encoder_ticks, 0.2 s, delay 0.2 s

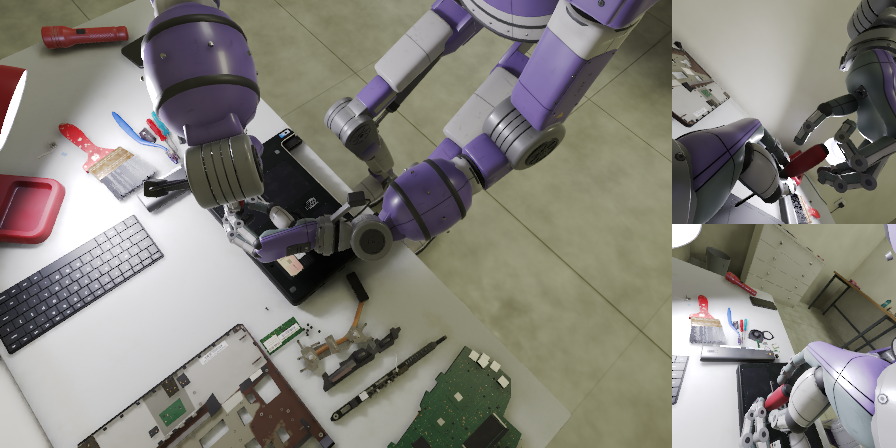R joints 113 0 -103 64 91 -106 -165, 489 -12 157, 3 3 -100, -62 -78 -4, 37, tips 15 21 124, 24 72 125, 7 73 125, -10 40 66. L joints 32 3 -12 76 125 -36 -41, 497 -13 107, 21 -98 -2, -98 -21 -5, 10, tips 15 -30 124, 21 -54 126, 4 -54 125, -10 -35 99. Torso joints 234. Base. Camera 655 340 788, -35 -30 -89, -76 65 8
3338,2050,880,2774,3079,840,170,37,15,21,124,24,72,125,7,73,125,-10,40,66,2417,2088,1913,2908,3473,1639,1583,10,15,-30,124,21,-54,126,4,-54,125,-10,-35,99,234,0,0,2048

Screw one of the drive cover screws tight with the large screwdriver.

3337,2045,882,2756,3079,839,163,12,15,34,124,24,60,125,7,59,125,-10,41,66,2417,2088,1912,2909,3472,1640,1584,10,15,-29,124,21,-54,126,4,-55,125,-10,-35,99,233,0,0,2048
